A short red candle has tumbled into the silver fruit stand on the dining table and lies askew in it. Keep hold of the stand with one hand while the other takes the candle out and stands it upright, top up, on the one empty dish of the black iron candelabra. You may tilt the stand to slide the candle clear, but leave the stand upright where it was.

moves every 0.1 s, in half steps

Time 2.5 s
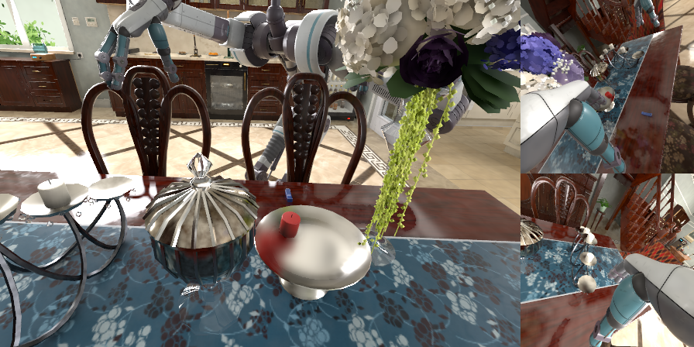C529 R432524407500600500432500426119t521486652i530630654m506630655e392478527 L569520416500600499567501574119t521514652i530370654m506370654e657550465

hold
R500502500 L500502500
Re500496500 Le501498504
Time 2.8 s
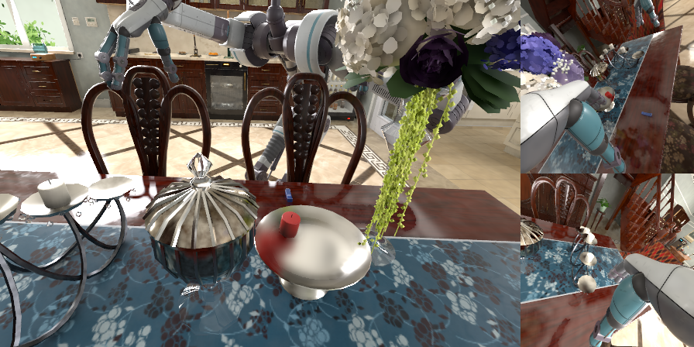C529 R432524407500600500432500426119t521486652i530630654m506630655e392478527 L569520416500600499567501574119t521514652i530370654m506370654e657550465

R500502500e499492502 Le501496511
R500502500e499486502 Le500494515
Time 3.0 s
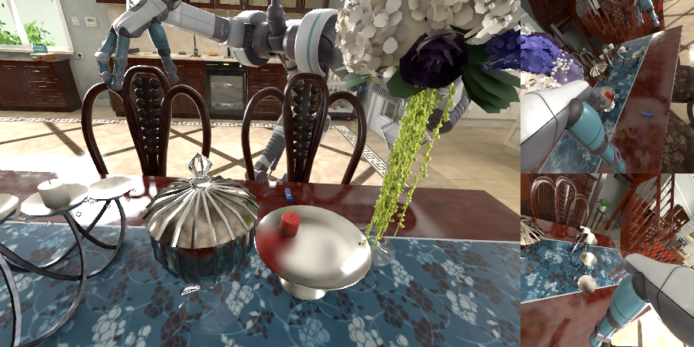C529 R432524407500600500432500426119t521486652i530630654m506630655e392478527 L569520416500600499567500574119t521514652i530370654m506370654e657550466

Re501484502 L500502500e501494519
Re501482502 Le502492523
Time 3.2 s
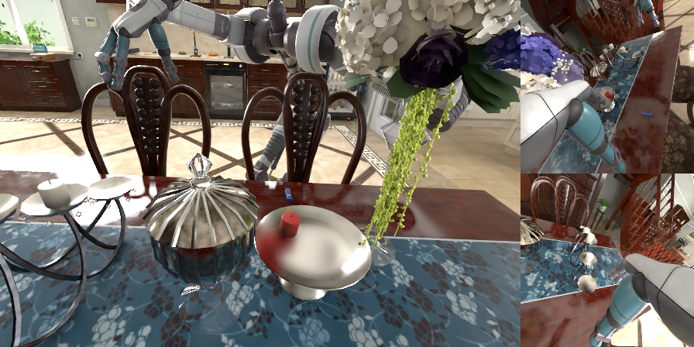C529 R432524407500600500432500426119t521486652i530630654m506630655e392476527 L568520416500600499567500574119t521514652i530370654m506370654e657549467

Re501478502 Le501490525
Re503476503 Le501488527
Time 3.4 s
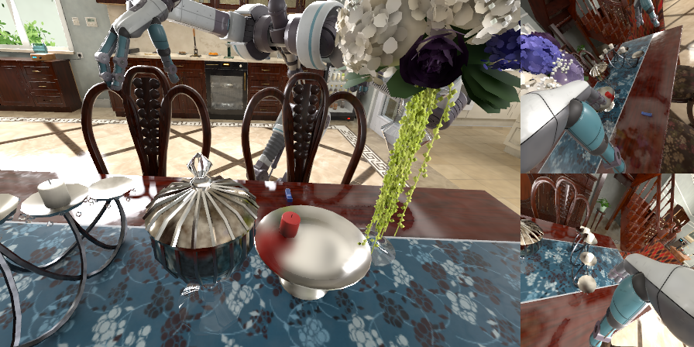C529 R432524407500600500433500426119t521486652i530630654m506630655e392474528 L569520416500600499567500574119t521514652i530370654m506370654e657548470

Re503476503 L499502502e501490527
Re503476503 L499500502e499488527
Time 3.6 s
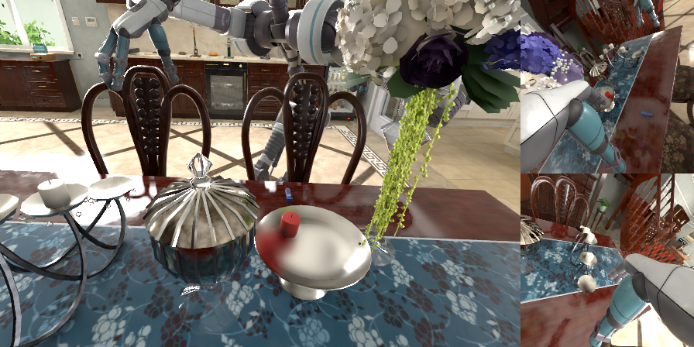C529 R432524407500600500432500426119t521486652i530630654m506630655e392471528 L568520416500600499567500574119t521514652i530370654m506370654e657547472

R500500500e505474504 Le499488527
R500498500e505476504 L500498500e499488525
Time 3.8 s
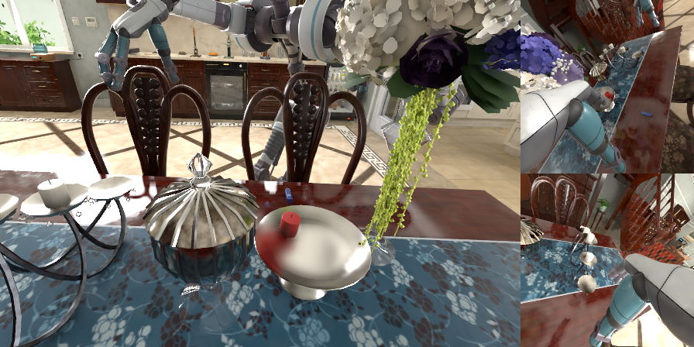C529 R432524407500600500432500426119t521486652i530630654m506630655e393468528 L569520416500600499567500574119t521514652i530370654m506370654e657545475

Re505482504 Le498492520
R500498500 L500498500
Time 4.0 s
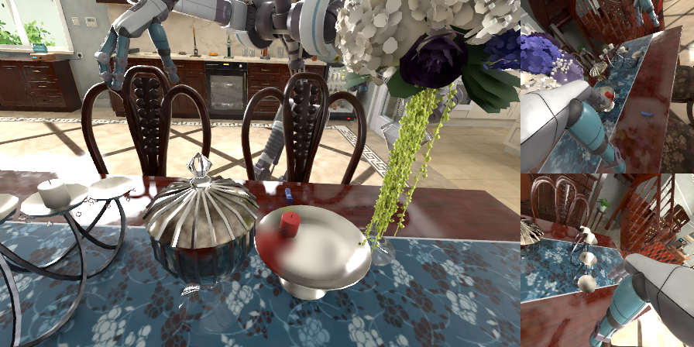C529 R432524407500600501432500426119t521486652i530630654m506630655e394466528 L569520416500600499567500574119t521514652i530370654m506370654e657544477

hold
hold
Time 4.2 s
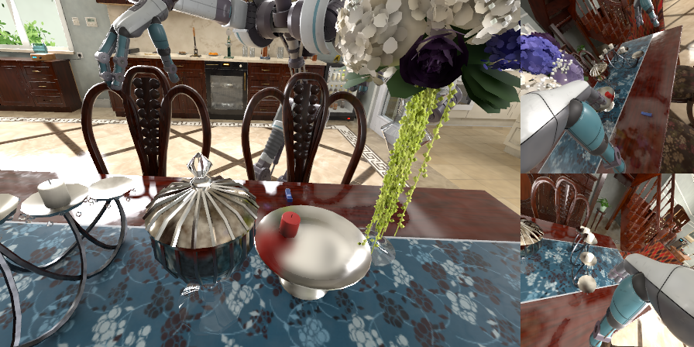C529 R432524407500600501433501426119t521486652i530630654m506630655e394466529 L569520417500600499567500574119t521514652i530370654m506370654e657544478

hold
hold
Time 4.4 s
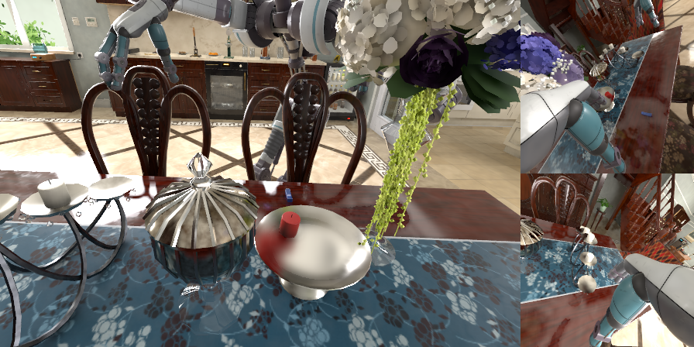C529 R432524407500600500432500426119t521486652i530630654m506630655e394466529 L568520416500600499567500574119t521514652i530370654m506370654e657544477

hold
Le503494505
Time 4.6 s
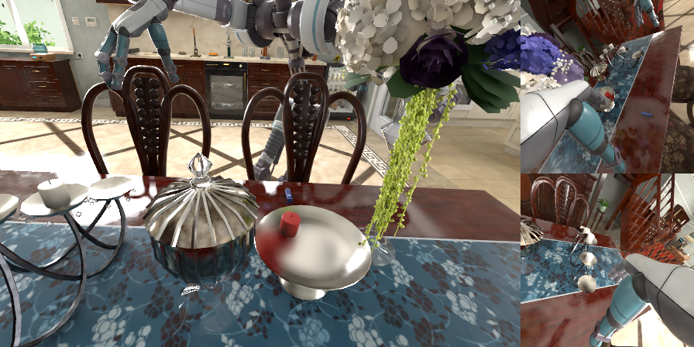C529 R432524407500600500432500426119t521486652i530630654m506630655e394466529 L569520416500600499567500574119t521514652i530370654m506370654e657544477

Le515482513
Le527468516
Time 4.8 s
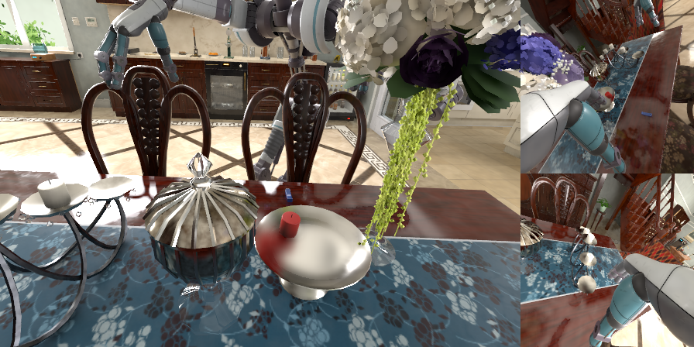C529 R432524407500600500432500426119t521486652i530630654m506630655e394465529 L569520416500600499567500574119t521514652i530370654m506370654e658542478

Le531462515
Le533458516
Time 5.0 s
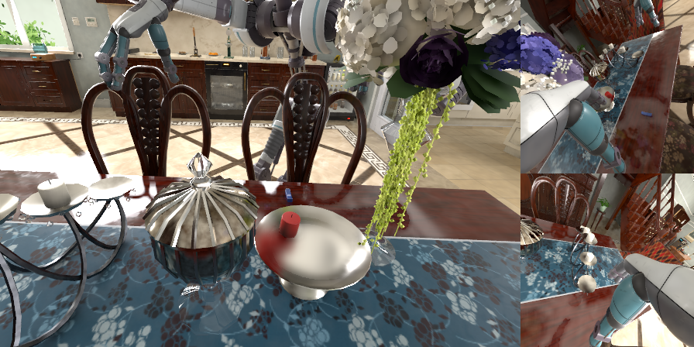C529 R432524407500600501432501426119t521486652i530630654m506630655e394466529 L569520416500600499567500574119t521514652i530370654m506370654e661539480

Le531460517
R500500500 L502500501e528462518
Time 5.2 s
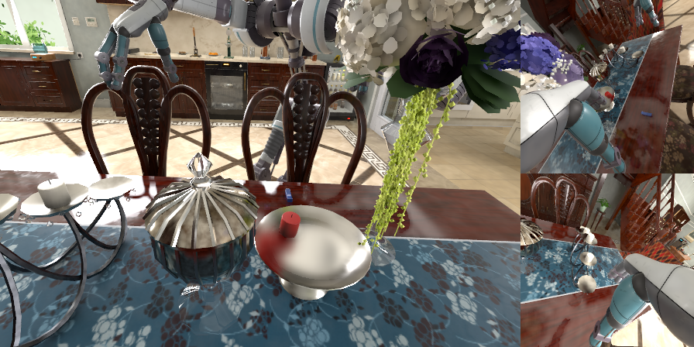C529 R432524407500600500432500426119t521486652i530630654m506630655e394466529 L568520416500600499567500574119t521514652i530370654m506370654e664534482

Le526462518
Le527460516
